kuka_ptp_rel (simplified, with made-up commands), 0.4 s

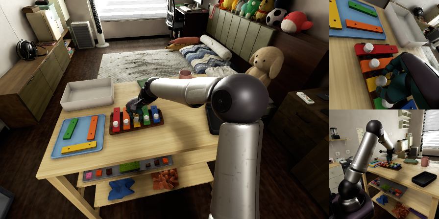R joints 1 34 28 85 9 35 -42, 580 261 66, -2 -1 -100, 57 82 -2, 17, tips 14 25 124, 16 70 125, 6 45 70, -10 40 62, -21 40 57. Torso joints 546. Camera 26 150 613, 75 -4 -67, -5 -100 0

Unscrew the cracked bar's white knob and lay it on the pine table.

PTP_REL {A1 -32.27, A2 -1.90, A3 -34.01, A4 2.14, A5 -15.11, A6 -1.38, A7 50.34}
SET_middle({middle_x 0.0, middle_y -0.4, middle_z 1.0})
SET_ring({ring_x 0.0, ring_y 0.0, ring_z 3.1})
SET_little({little_x -0.4, little_y -0.3, little_z 1.8})
